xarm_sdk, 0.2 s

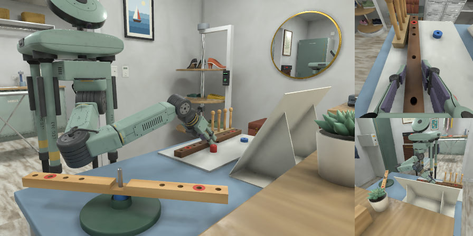R 595 345 38, -10 74 -67, 99 13 0, 36. Base. Camera 1254 -393 315, -74 64 -19, 65 76 0
arm.set_servo_cartesian([595.0, 345.1, 38.4, 179.8, -48.3, 97.7])
arm.set_gripper_position(252)
base.move(0.0, 0.0, 0.0)

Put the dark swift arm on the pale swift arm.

arm.set_servo_cartesian([595.5, 343.6, 45.8, 179.8, -48.3, 97.2])
arm.set_gripper_position(6)
base.move(0.0, 0.1, 0.0)
